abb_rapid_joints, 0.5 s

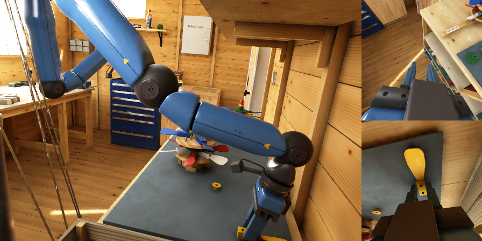R joints 45 37 41 0 -93 1, 436 -566 38, -17 17 -97, -71 -70 0, 27. L joints 20 -2 129 0 -84 -15, 504 370 255, 64 23 -73, 15 -97 -18, 30. Torso joints 836. Base. Camera 16 -865 432, 53 80 -27, 84 -53 8
T_ROB_R: MoveAbsJ [44.7,37.4,41.1,0.1,-92.6,0.8], vmax, fine, tool0;
T_ROB_R: g_MoveTo 27.1;
T_ROB_L: MoveAbsJ [20.2,-2.0,129.2,0.3,-84.4,-15.3], vmax, fine, tool0;
T_ROB_L: g_MoveTo 29.7;
Set_torso [836.0];
Set_base [0.0,0.0,0.0];

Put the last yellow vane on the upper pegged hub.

T_ROB_R: MoveAbsJ [44.7,38.6,37.7,0.1,-90.3,0.8], vmax, fine, tool0;
T_ROB_R: g_MoveTo 0.0;
T_ROB_L: MoveAbsJ [19.9,-1.9,129.1,0.0,-84.5,-15.2], vmax, fine, tool0;
